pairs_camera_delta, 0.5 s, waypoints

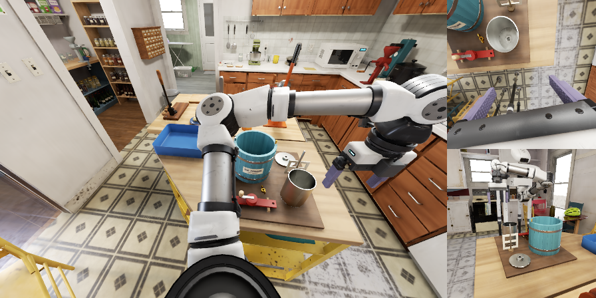R 332 88 391, 0 75 66, 100 -1 1, 110. Base. Camera 597, 0 -75 -66

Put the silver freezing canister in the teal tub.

position x=-36 y=-9 z=+145 rotation rx=-0.3 ry=+6.2 rz=+4.9 | base forward=+0 left=+0 turn_left=+0.0
